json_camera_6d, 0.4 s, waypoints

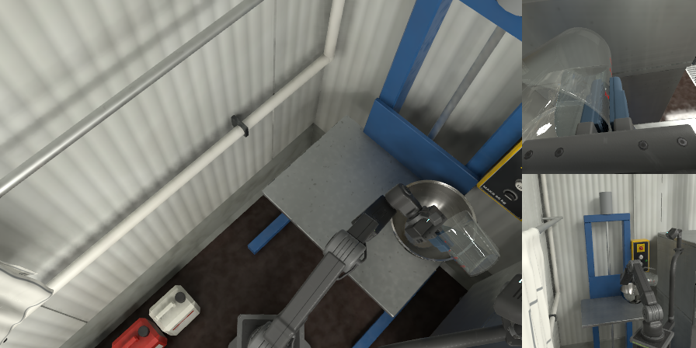R 508 197 1315, 67 74 -8, -73 62 -28, 7. Camera 2316, -1 -41 -91
{"arm": {"position": [0.508, 0.197, 1.315], "rotation": [0.164, -0.245, -0.955, -0.728, 0.623, -0.285], "gripper": 0.007}}

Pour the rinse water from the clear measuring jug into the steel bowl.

{"arm": {"position": [0.502, 0.189, 1.313], "rotation": [0.072, -0.342, -0.937, -0.728, 0.625, -0.284], "gripper": 0.000}}
